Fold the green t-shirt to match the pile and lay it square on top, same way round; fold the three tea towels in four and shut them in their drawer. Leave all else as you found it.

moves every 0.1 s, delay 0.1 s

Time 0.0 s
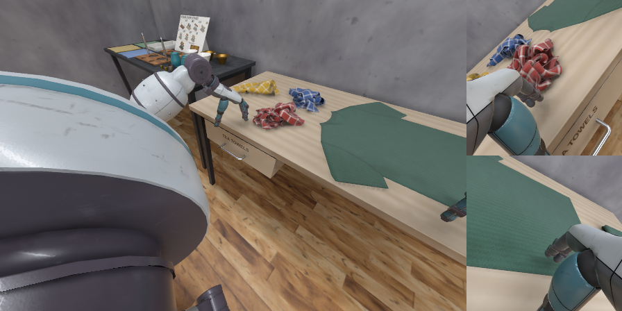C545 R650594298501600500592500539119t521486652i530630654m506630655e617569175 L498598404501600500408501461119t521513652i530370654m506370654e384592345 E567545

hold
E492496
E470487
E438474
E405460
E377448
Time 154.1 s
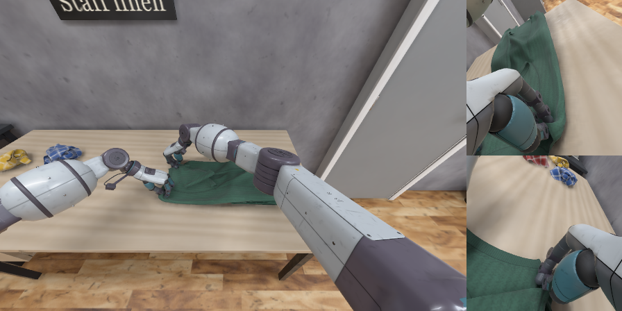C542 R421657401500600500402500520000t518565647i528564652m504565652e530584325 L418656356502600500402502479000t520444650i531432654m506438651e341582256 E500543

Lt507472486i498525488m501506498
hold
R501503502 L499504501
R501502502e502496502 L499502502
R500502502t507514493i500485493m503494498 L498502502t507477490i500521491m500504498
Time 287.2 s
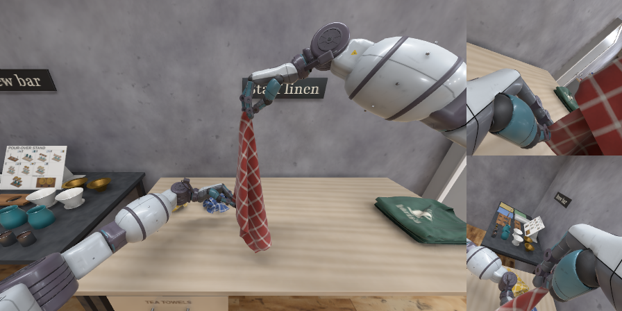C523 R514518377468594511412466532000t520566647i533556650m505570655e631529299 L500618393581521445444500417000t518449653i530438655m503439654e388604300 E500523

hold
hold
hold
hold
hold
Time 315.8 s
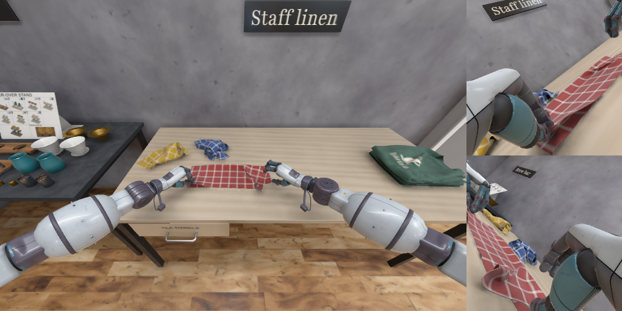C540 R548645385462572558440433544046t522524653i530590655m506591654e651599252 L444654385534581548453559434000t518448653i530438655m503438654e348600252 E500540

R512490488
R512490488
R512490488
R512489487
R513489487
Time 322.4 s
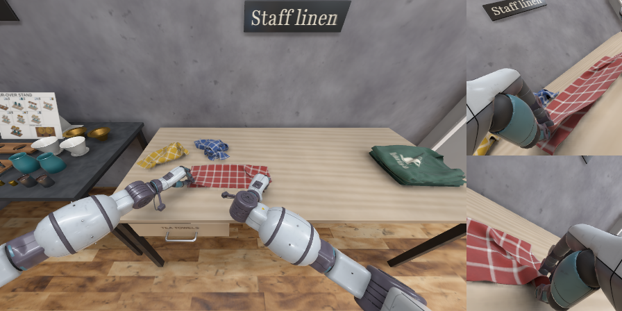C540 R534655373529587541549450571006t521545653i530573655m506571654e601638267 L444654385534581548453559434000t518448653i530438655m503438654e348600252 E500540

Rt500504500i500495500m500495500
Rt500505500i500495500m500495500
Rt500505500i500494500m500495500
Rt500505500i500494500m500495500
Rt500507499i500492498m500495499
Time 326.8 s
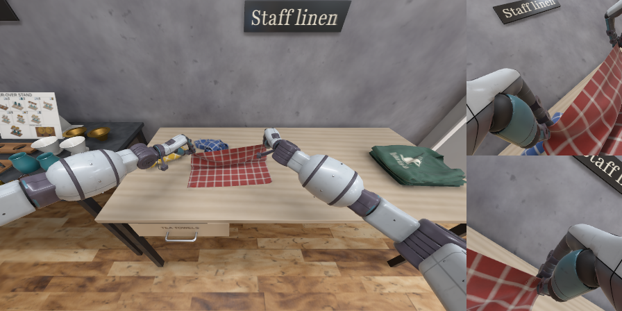C540 R544623425498582557497443582000t521552654i530565655m504560653e624606286 L444628417535580549454560435000t518448653i530438655m503438654e352573282 E500540

R501502528501494500500 L499498525
R501501526501494501500e495490513 L499497524
R501503523501494501500e496490511 L498499520
R502506518501495501500e497494508 L499501514
R502512512501496501500e497499504 L499504508
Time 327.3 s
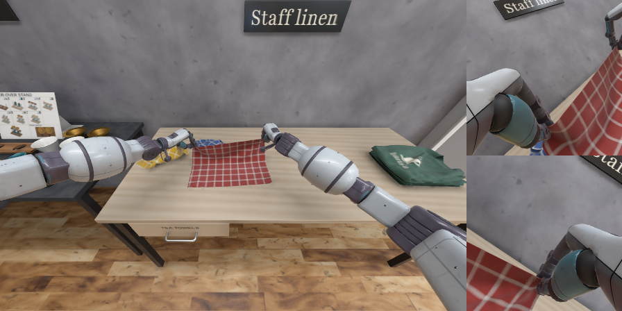C540 R544624438492581558489441580000t520552654i530565655m504560653e621601293 L444628428535580549454560435000t518448653i530438655m503438654e358561294 E500540

R502521508500497500500 L500510504
R501525505500497500500 L499512503
R501523497 L500514497
R501516489 L500511492
R501509480 L500508484
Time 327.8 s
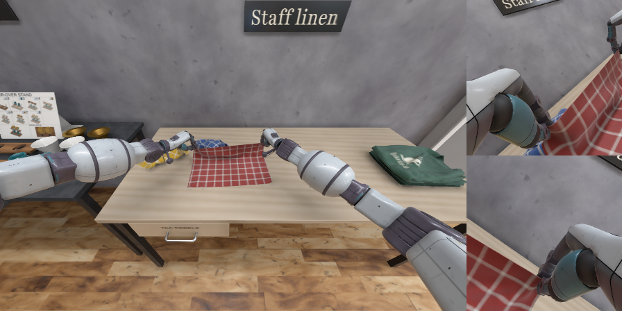C540 R545634438490581558486442580000t520552654i530565655m504560653e620605290 L444634428534580549454560434000t518448653i530438655m503438654e359565293 E500540

R500508473 L500507479
R501507472 L499507477
R501508475e511506482 L500508478
R500509477e511505484 L500509477
R501508477e510505484 L501509476
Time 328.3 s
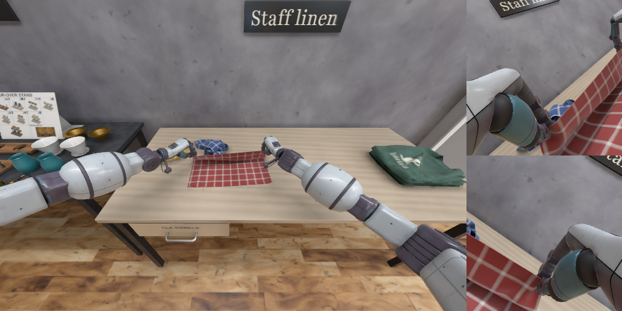C540 R545639425489581558486441580000t520552654i530565655m504560653e626609281 L444638417534580549454560434000t518448653i530438655m503438654e354579282 E500540

R501509477 L501510475
R501507477 L501507476
R500509477 L501510477
R500510477 L500510478
R500511478 L500511479
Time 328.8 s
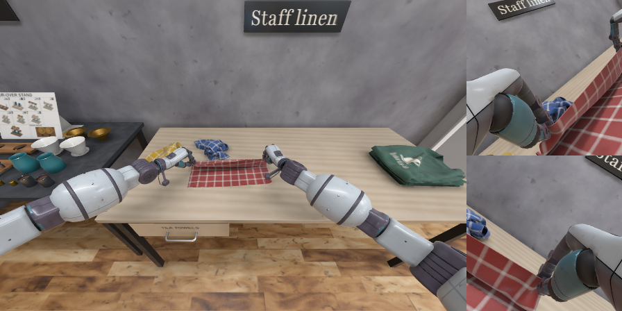C540 R545643413489581558486441580000t520552654i530565655m504560653e630613271 L444643404534580549454560434000t518448653i530438655m503438654e351591268 E500540

R501511478e507505483 L500512479
R501511478e507504484 L500511479
R501512478e506505483 L500511478
R500512478e505506483 L500512478
R500511479e505505483 L500512479
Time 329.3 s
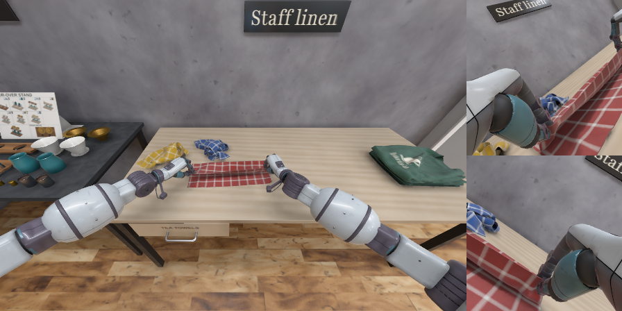C540 R545650401489581558486441580000t520552654i530565655m504560653e633616262 L444649392534580549454560434000t518448653i530438655m503438654e350599257 E500540

R500511481 L500512482
R501510483 L501511484
R501508487 L501508487
R501506491 L500505491
hold
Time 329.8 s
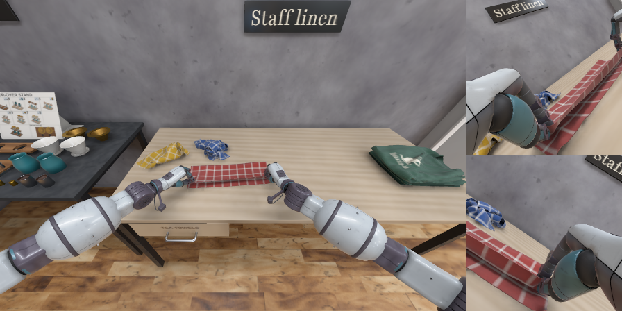C540 R546654392489581558486441580000t520552654i530565655m504560653e635619255 L444654385534580550454560434000t518448653i530438655m503438654e350604249 E500540

hold
hold
L500501500
Rt506540480 Lt508462481i498527487
R500499501t505529487i499481491m503495496 L500499500t507473487i499518491m503507495
R499498502t502514495i499490496m502498499 L501498501t505486496i499508497m503504498
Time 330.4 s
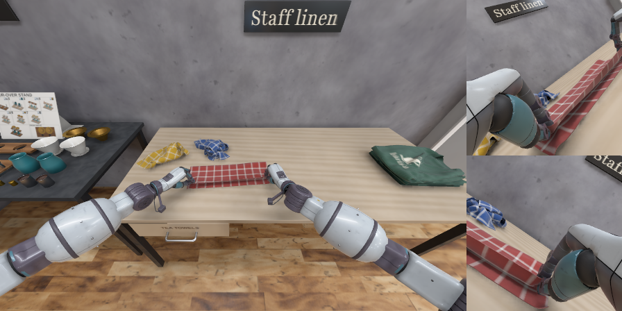C540 R546654392490581558486441580000t520552654i530565655m504560653e635619255 L444654384534580549454560434000t518448653i530438655m503438654e350604249 E500540

R499498502t501498499i499501499m501506501 L501498502t504502500i501496500m502496500
R500499502t500500499i498499499m501503500 L502499502t505500501i502499500m502498500
R500498502t501497499i499501499m501505500 L501497502t505504500i501496499m502495499
R500497501t502494499i500505499m501508500 L501497501t504507500i501493498m501492499
R500497498t502490499i500510499m501511500 L499497498t504511499i501489498m500490500
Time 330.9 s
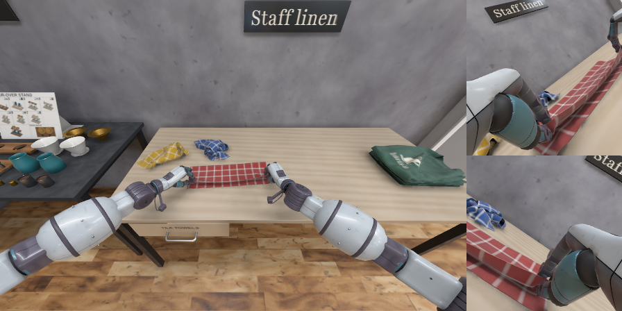C540 R545653393489581558486441580000t520548653i529567655m506567654e635618256 L444653385534580549454560434000t521452653i530432655m506432654e350604250 E500540

R501498495t501489500i500512500m500510500 L498498496t501512499i500488499m500490500
R501497492t500490500i500511500m500509500 L497497493t499510500i499490501m500491500
R501496491t500490501i500509501m499509501 L496496491t498509500i499491501m500490500
R502495490i500506500m500507500 L495495490i500494501
R502494489i500504500 L495495490
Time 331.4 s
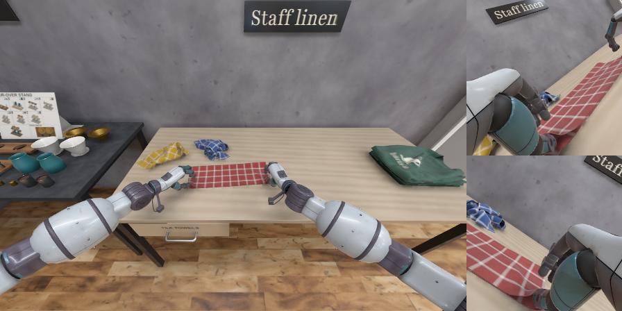C540 R546652390489581558486441580030t522533653i530583654m506583655e637617254 L443651382534580549454560434031t522467653i530416654m506416654e348602246 E500540

R503494489e509493494 L495494490
R502495489e509493495 L495494489
R503495489 L496494489
R503495489 L496495489
R503494490 L496494489
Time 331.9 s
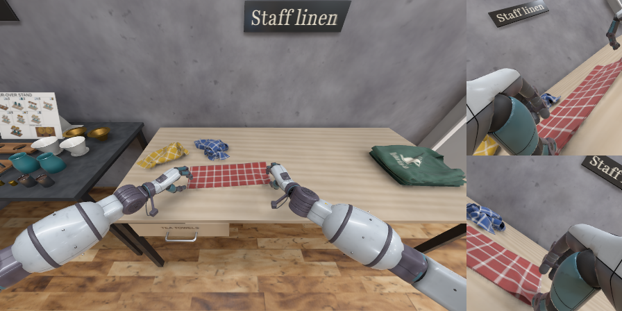C540 R548648384489581558486441580035t522530653i530586654m506585654e641614250 L440648376534580549454560434035t521469653i530414654m506414654e345600240 E500540

R503494490 L496495489
R503494491 L497494491
R502495493 L498495492
R502497495 L498496494
R502498497 L499498496
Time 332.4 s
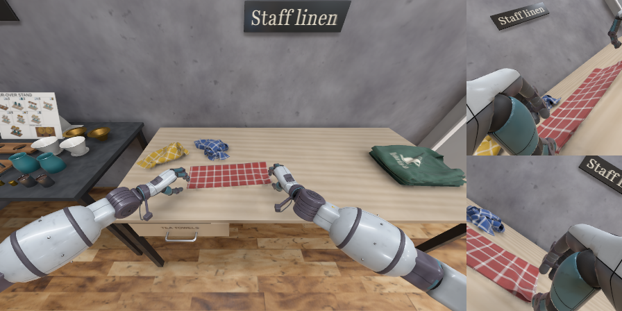C540 R549645379489581558486441580035t522530653i530586654m506585654e644612247 L439645371534580549454560434035t521469653i530414654m506414654e343598236 E500540

R501499498 L499499498
hold
hold
hold
R502498498499498499500t500497500i500503500m500503500 L499497493501499499500
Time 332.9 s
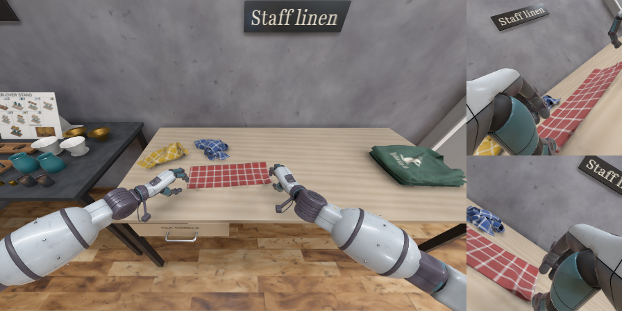C540 R549645378489581558486441580035t522530653i530586654m506585654e644612247 L438645370534580549454560434035t521469653i530414654m506414654e342598235 E500540

R504495494498497499500t500493500i500506500m500507500 L498493484502498498500
R506492490497496499500t500493500i500507500m500507500 L497491475503497498500
R506492488496495499500 L496489471503497498500
R507492489496494499500 L496491469504496498500
R507491489496494499500 L497493468504496498500
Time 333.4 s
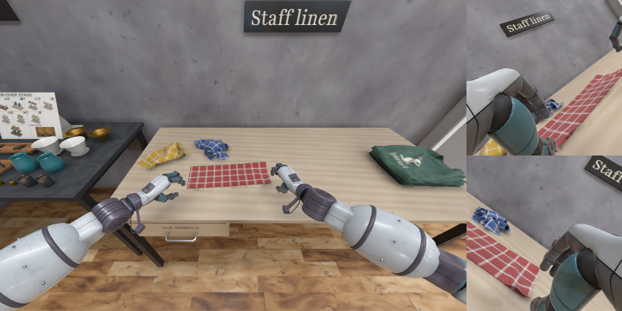C540 R552642374487584552478446581050t521523653i530593654m506593654e651602246 L436640358534576555460565436035t521469653i530414654m506414654e344604217 E500540

R507491489495493499500 L496496467504496498500
R507490490495493498500 L496496466505495497500
R507490491494493498500 L496498465505495497500
R506490491494492499500 L497499465505495497500
R506489494494492499500t500497500i500502500m500503500 L497500466505495498500
